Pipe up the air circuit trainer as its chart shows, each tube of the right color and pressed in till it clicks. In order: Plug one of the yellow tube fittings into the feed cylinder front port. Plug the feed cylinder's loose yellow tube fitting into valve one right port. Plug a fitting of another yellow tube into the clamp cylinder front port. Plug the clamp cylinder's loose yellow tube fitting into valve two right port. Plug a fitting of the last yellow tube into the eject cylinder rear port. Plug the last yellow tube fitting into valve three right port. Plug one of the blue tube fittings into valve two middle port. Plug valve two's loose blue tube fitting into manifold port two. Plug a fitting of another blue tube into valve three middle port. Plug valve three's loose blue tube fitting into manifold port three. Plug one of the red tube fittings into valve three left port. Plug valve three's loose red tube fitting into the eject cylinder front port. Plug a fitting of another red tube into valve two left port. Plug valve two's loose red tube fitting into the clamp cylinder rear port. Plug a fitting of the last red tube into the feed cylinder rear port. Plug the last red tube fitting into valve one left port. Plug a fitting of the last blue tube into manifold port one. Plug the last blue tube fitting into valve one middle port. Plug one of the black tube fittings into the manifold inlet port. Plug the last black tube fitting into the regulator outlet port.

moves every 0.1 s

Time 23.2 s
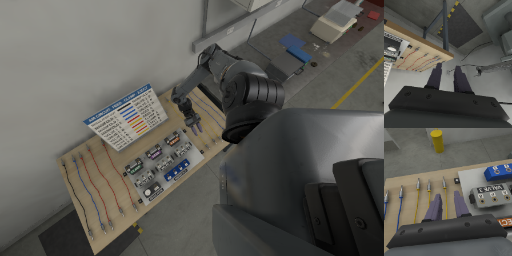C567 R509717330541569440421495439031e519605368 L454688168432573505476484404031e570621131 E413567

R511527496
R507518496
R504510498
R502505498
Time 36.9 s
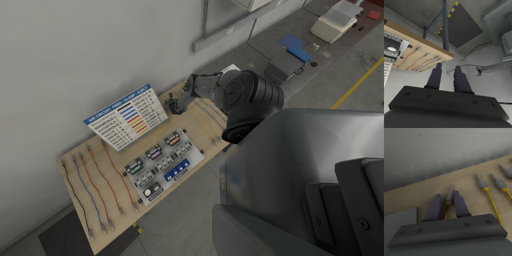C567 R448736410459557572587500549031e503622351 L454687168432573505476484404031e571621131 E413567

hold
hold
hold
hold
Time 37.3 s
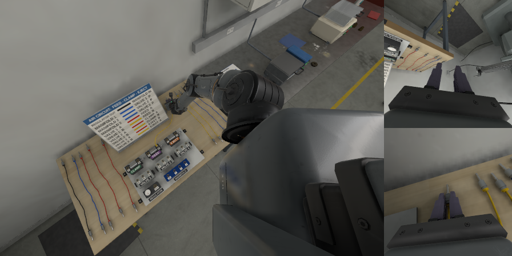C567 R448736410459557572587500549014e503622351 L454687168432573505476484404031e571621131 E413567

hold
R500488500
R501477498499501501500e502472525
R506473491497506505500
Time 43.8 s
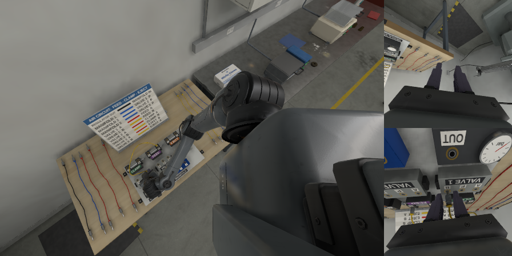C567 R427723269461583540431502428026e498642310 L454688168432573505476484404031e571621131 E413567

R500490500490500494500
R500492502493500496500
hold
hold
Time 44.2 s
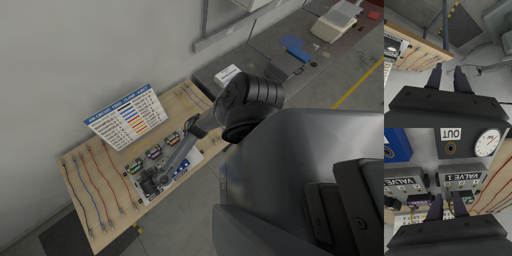C567 R427720269466588532431499428026e504644313 L454688168432573505476484404031e570621131 E413567

R499500500500500500474
hold
R500500500
hold
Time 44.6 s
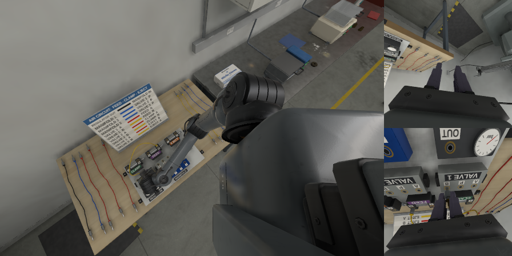C567 R426720269466588532431499428013e504644312 L454688168432573505476484404031e571621131 E413567

hold
hold
R500502500
R500514500
R501525500
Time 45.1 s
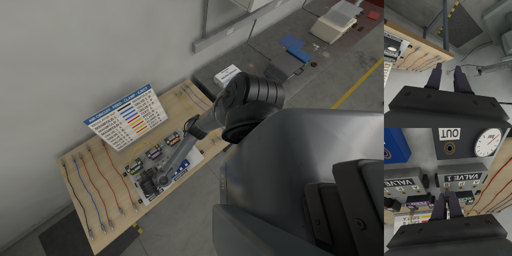C567 R426722269465588533430499428013e503644311 L454688168432573505476484404031e571621131 E413567

R501525500
R501518499
hold
hold
hold
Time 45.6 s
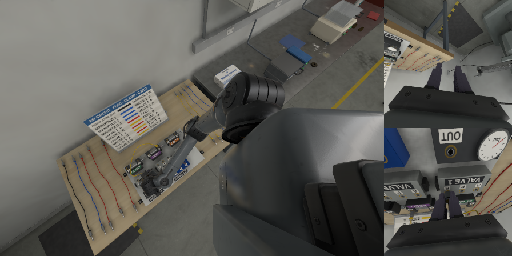C567 R426724269465587534430500429012e503644310 L454688168432573505476484404031e571621131 E413567

hold
R501507499499499499500
R500500499499500500500
R500499499
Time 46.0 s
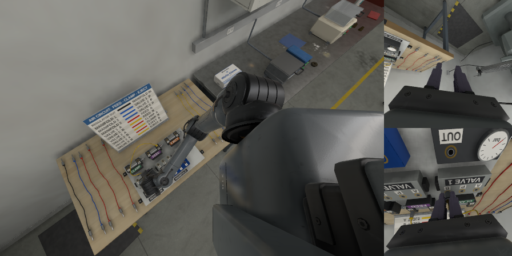C567 R426724270465587534430500429012e503644310 L454688168432573505476484404031e570621131 E413567

hold
hold
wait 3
R499498499
R499497499
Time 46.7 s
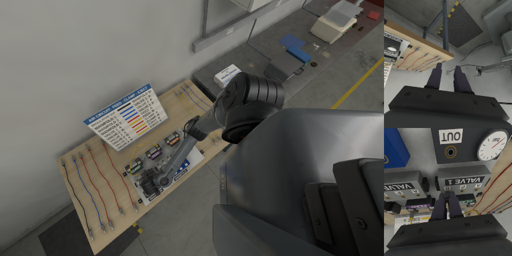C567 R426724269465588533430499429012e503644310 L454688168432573505476484404031e570621131 E413567

hold
R498497499
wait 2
R498497499501500501519
hold
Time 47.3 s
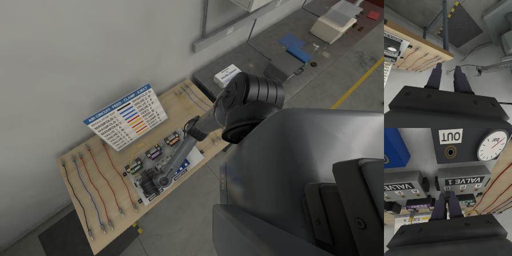C567 R426724269466588534430500429012e503644310 L454688168432573505476484404031e570621131 E413567

hold
hold
hold
hold
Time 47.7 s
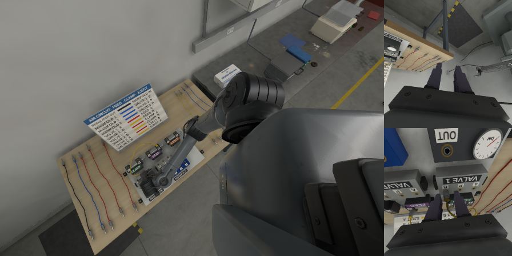C567 R426723269465587534430499429031e503644310 L454688168432573505476484404031e571621131 E413567

hold
hold
R506493495
R516480485
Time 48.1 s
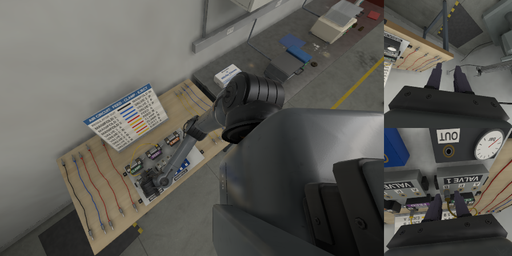C567 R426723269465587534430499429031e502644311 L454688168432573505476484404031e571621131 E413567

R523471478
R524468477500500500500
R522470487498497504500
R517473505494493510500
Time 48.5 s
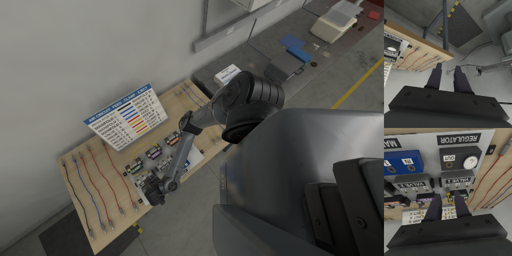C567 R437708259462587532431496427031e496640317 L454688168432573505476484404031e571621131 E413567

R518475522490490513500
R524474530486487514500
R531475534484486511500e531465574
R536479537484487506500e549459573
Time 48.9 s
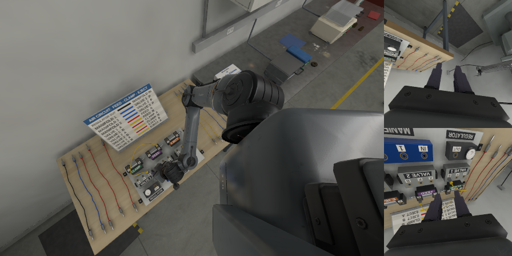C567 R445699269444582511446473420031e502627346 L454688168432573505476484404031e571621131 E413567

R538484537484488501500e551446568
R540490536484489496500e541435558
R543496537484491491500e531431546
R546501537485493487500
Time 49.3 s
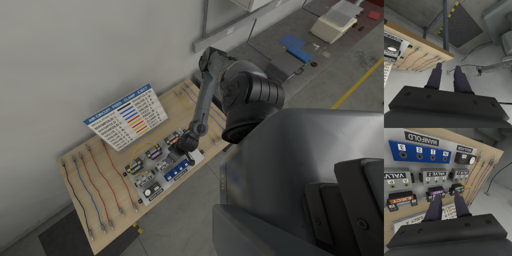C567 R464692287447582479459453422031e520601371 L454687168432573505476484404031e571621131 E413567

R547505538486494483500
R547509538486495481500
R546512539487496478500
R546515539488497476500
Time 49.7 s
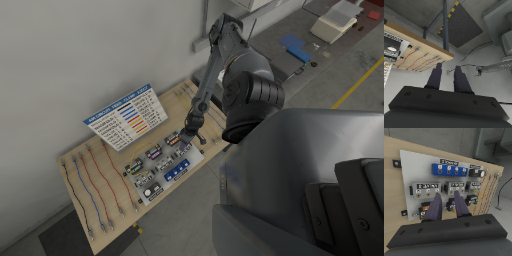C567 R485696303472587459451450429031e528580378 L454687168432573505476484404031e570621131 E413567

R545518539489498475500
R545521538490499474500
R543524538492501473500
R540526538493502472500
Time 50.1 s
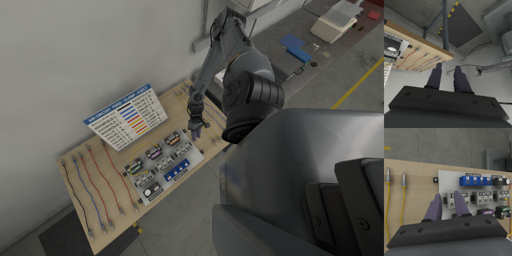C567 R504704319505584445434461435031e528578378 L454687168432573505476484404031e571621131 E413567

R538528538495503471500
R536531538497503471500
R531531534499504474500
R524527528502504479500
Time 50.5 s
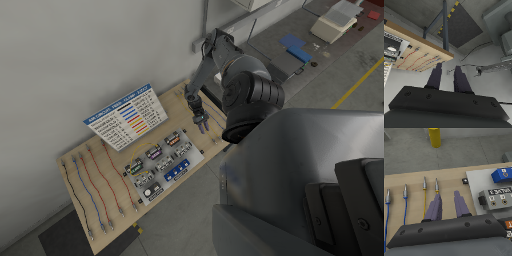C567 R520717335534572439420488441031e521594374 L454687168432573505476484404031e571621131 E413567

R517523518503502485500e480530484
R509519506
R504514498
R504508497
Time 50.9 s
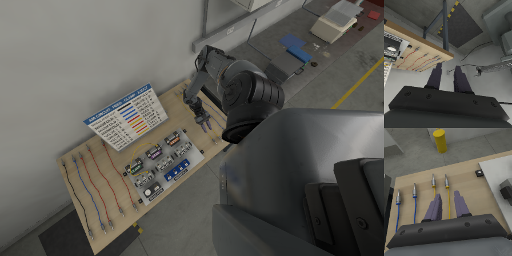C567 R525725338542568440418499442031e516604369 L454688168432573505476484404031e571621131 E413567

R502504499
R500502500500500500500
hold
hold
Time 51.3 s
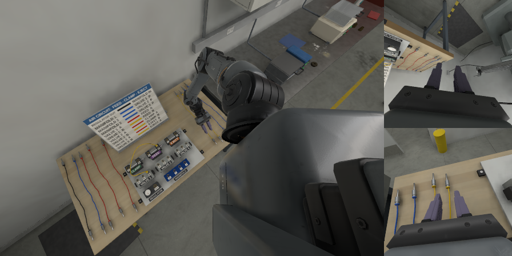C567 R526726338542568440418500442031e516605368 L454688168432573505476484404031e571621131 E413567

hold
hold
hold
R500500501
R500501501
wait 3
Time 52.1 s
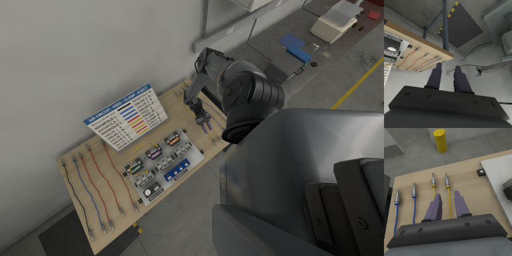C567 R526727338542568440418500442031e516605368 L454688168432573505476484404031e571621131 E413567

R510506485494500495500
R519513472489499491500
R518518471491499494500
R511518483
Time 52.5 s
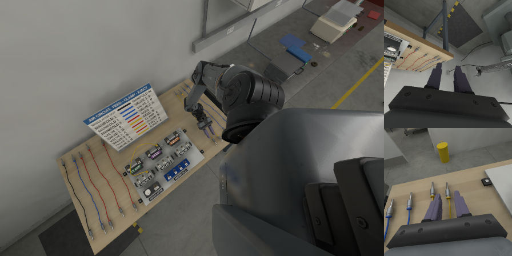C567 R531732329548557433419500442031e512616360 L454687168432573505476484404031e571621131 E413567

R507514494
R503509496
hold
R500501500
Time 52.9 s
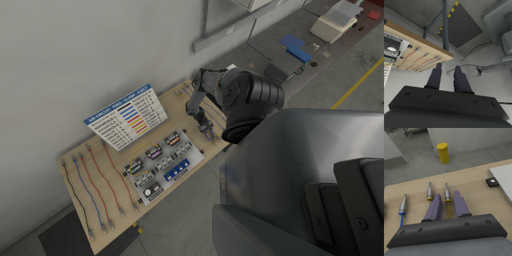C567 R533736327548557433419500442031e512620357 L454688168432573505476484404031e571621131 E413567

R500500501501500500468
hold
hold
hold
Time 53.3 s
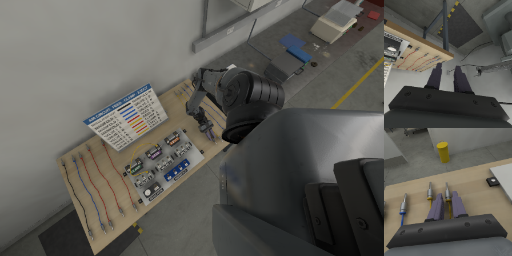C567 R533736327548558434419500442016e512620357 L454688168432573505476484404031e571621131 E413567

hold
hold
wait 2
R500488500
R498476499
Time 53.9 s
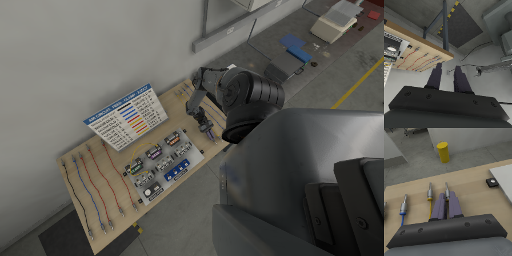C567 R533734327548558434419500442012e513618359 L454687168432573505476484404031e571621131 E413567

R489470498499497501500
R478469492497494502500
R466466487497492505500
R458462486498491507500
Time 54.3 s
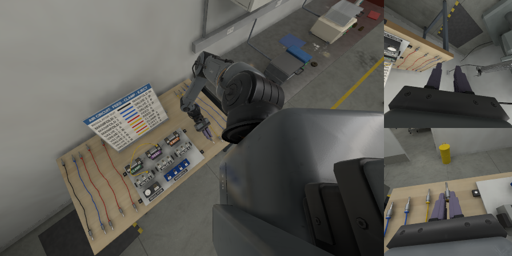C567 R524720324550559436424495436012e513606367 L454688168432573505476484404031e571621131 E413567

R454462487499491509500e490472512
R450464487499492511500
R449468487500493513500
R447470487502493515500
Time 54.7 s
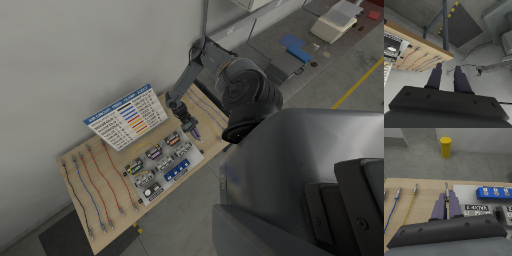C567 R503704319547567442434483427012e510595371 L454688168432573505476484404031e571621131 E413567

R444473487503494517500
R442475487503494518500
R441478487504494519500
R439481487506495521500e488492499
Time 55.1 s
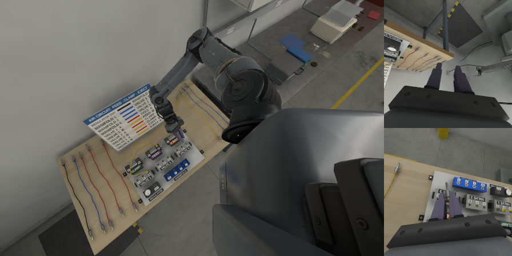C567 R481694314535579449446473420012e507590373 L454688168432573505476484404031e571621131 E413567

R438484486507496522500e487493498
R437486485508497523500
R436490484510497525500
R436493482512497526500
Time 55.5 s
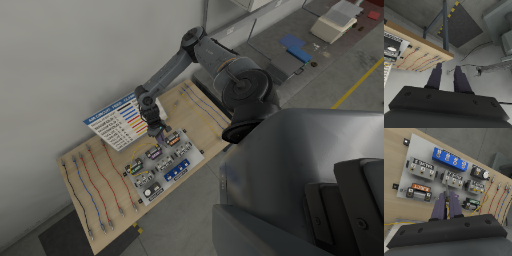C567 R449687307504593463464467413012e500589371 L454688168432573505476484404031e571621131 E413567

R436499480514498527500
R437505478517499529500e473516481
R442513474520500529500
R449519471523501527500
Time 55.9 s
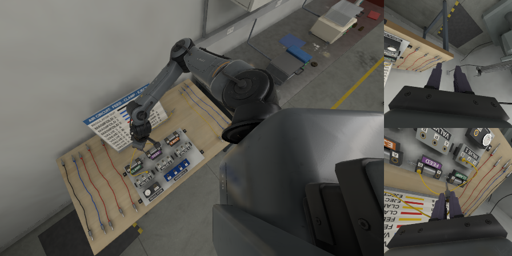C567 R422688297465593487478479405012e489596363 L454687168432573505476484404031e571621131 E413567

R464524473522501522500
R479527478518501516500
R491534488511501509500e483518472
R498540496e489512479
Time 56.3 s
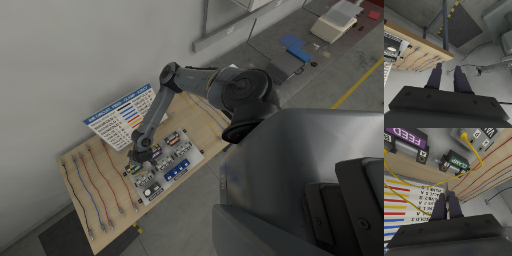C567 R410700288444582511479498402012e478607348 L454687168432573505476484404031e571621131 E413567

R498534502e495509486
R498523503e498507491
R496514503e498505494
R496508502
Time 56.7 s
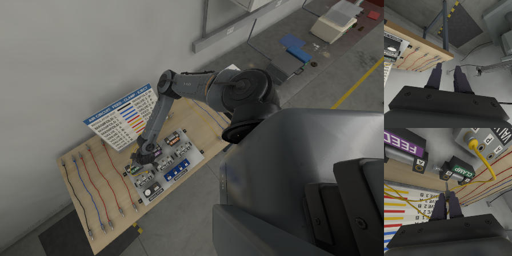C567 R409711289443581511479499402012e476611343 L454688168432573505476484404031e571621131 E413567

R497503501
hold
hold
hold
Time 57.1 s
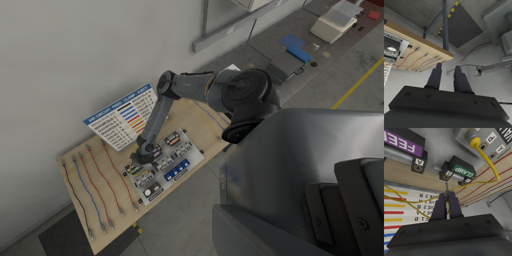C567 R408712289443582511479499402012e476611343 L454687168432573505476484404031e571621131 E413567

R501504500
R501508499
R501509498
R500507499
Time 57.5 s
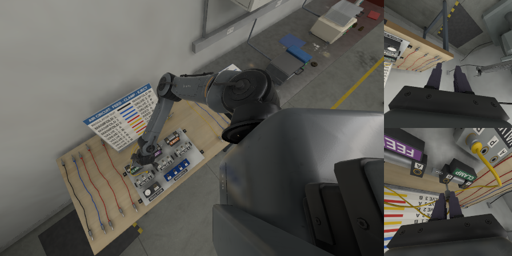C567 R408715289443582511479499402012e476612341 L454687168432573505476484404031e571621131 E413567

R500507500
R500507500
hold
R501501500
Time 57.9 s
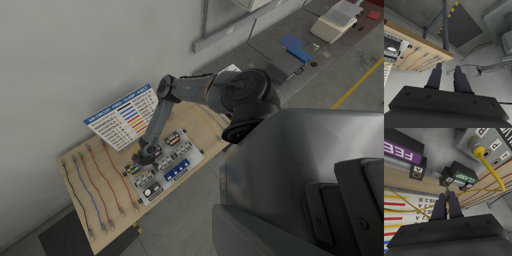C567 R408717289443582511479499402012e476613340 L454687168432573505476484404031e571621131 E413567

hold
hold
hold
R500510500
R500520500
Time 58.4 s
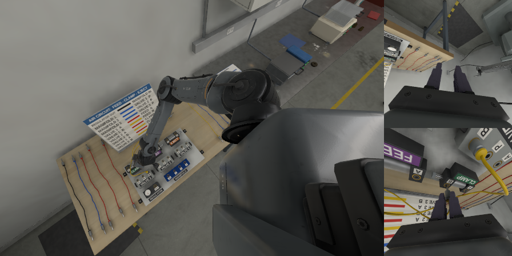C567 R408718289443582511479499402012e476614339 L454687168432573505476484404031e571621131 E413567

R501524500e497509486
R502530501501500498500
R501524500
R501520501
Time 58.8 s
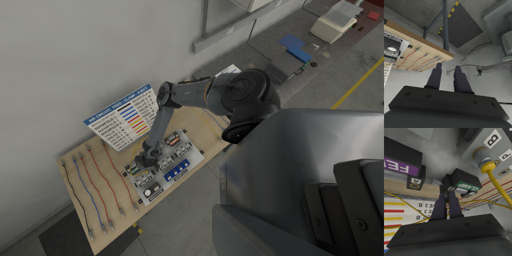C567 R408724288441580513478500402013e475617335 L454688168432573505476484404031e571621131 E413567

R501516501
hold
hold
R501507501500500498500
R501500501500500499500
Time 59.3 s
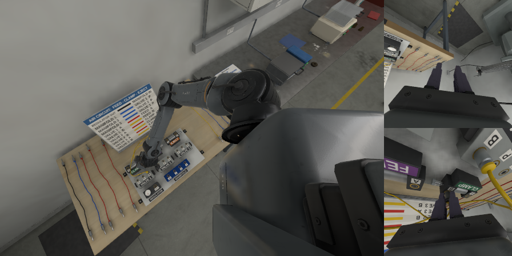C567 R408724288441580513478500402013e476617335 L454688168432573505476484404031e571621131 E413567

R500499501
R500498500500501500500
hold
hold
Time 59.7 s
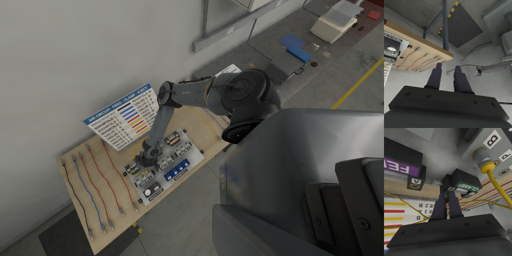C567 R408724289442580513478500403013e476617336 L454687168432573505476484404031e571621131 E413567

R500498501500500501518
hold
hold
R500499500
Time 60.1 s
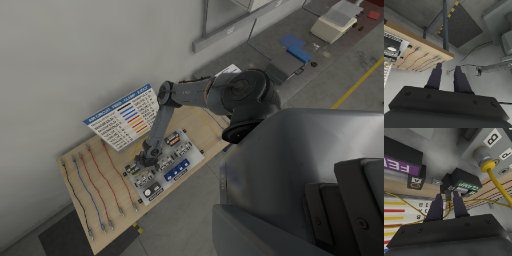C567 R408723289441580513478500403031e476617336 L454687168432573505476484404031e571621131 E413567

R502499499
R511488497
R520476496e503488518
R524470495
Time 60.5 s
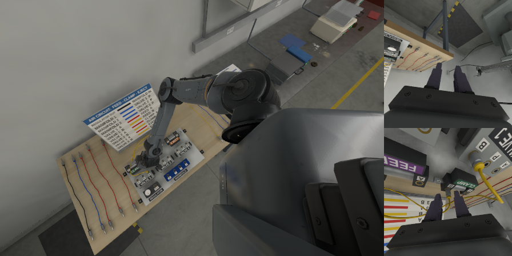C567 R413718288441580513478500403031e477614340 L454687168432573505476484404031e571621131 E413567

R523469495
R514466497
R505464502501499499495e508489517
R504477515502496495500e510487519
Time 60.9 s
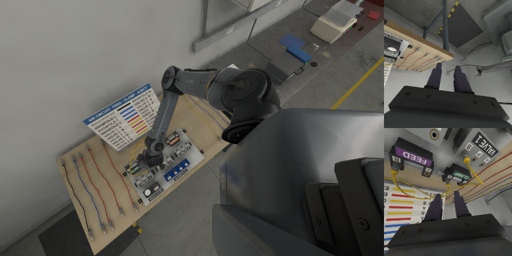C567 R419705286441580513478500402031e480609349 L454687168432573505476484404031e571621131 E413567

R508492530503492491500e513484522
R514499543503489489500e517478528
R516498551503486488500e520472531
R518497554504485488500
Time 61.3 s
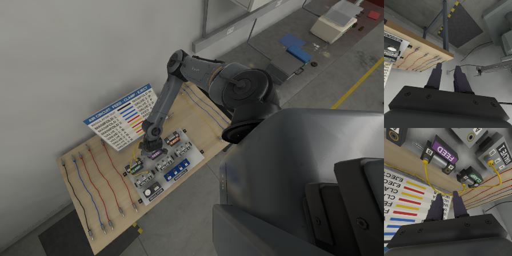C567 R425700304453588508495507400026e488600360 L454687168432573505476484404031e571621131 E413567

R519497554504485489500
R520499553504484490500
R521501554504483491500
R521504553505482491500
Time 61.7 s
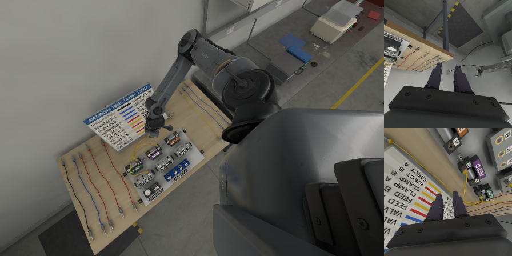C567 R434700327465594504521512403026e500589371 L454687168432573505476484404031e571621131 E413567

R521508553506481492500
R520513551506479492500e512488507
R520519551507477492500
R518525547509475492500
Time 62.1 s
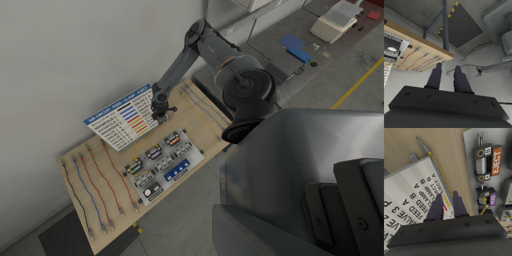C567 R443705350476597503552516416026e506584374 L454688168432573505476484404031e571621131 E413567

R518532543510474491500
R513532534509477492500
R510528525507482494500
R505516513504489497500
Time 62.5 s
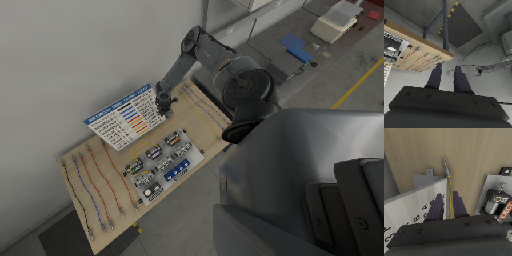C567 R449719366485599509579517441026e502589371 L454688168432573505476484404031e571621131 E413567

R501505504
R500500501501500500500
hold
hold
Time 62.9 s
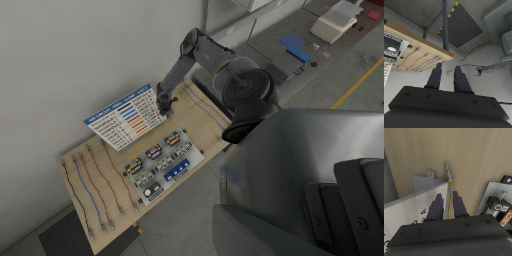C567 R450720367486598510581518444026e502590371 L454688168432573505476484404031e571621131 E413567

R508508512500495500500
R515517523500490500500
R516523522499493500500
R509526513
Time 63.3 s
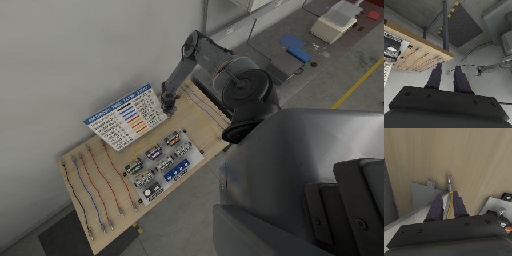C567 R454725373485599509585517451026e503592370 L454688168432573505476484404031e570621131 E413567

R504526506e491517490
R501524502e489517488
R499517500
R500511500
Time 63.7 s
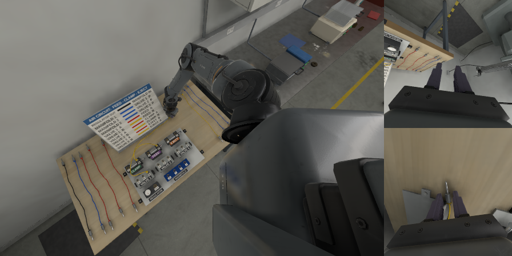C567 R455736375485599508586517451026e499600366 L454688168432573505476484404031e571621131 E413567

R500505501
hold
R500500500
R501500500501500500474
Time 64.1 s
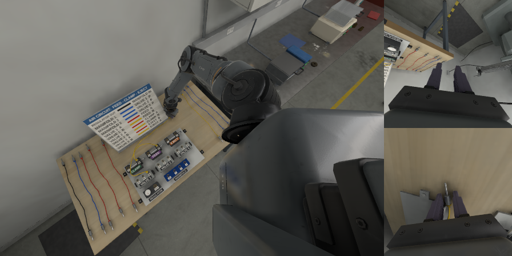C567 R455738375485599508586517451026e499601365 L454688168432573505476484404031e571621131 E413567

hold
hold
hold
hold
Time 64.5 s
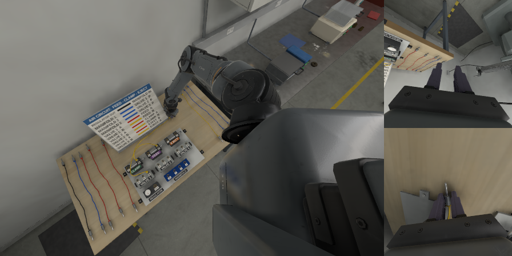C567 R456738375485598509586518451014e499601365 L454688168432573505476484404031e571621131 E413567

hold
hold
hold
R500494500
R501489498500501500500
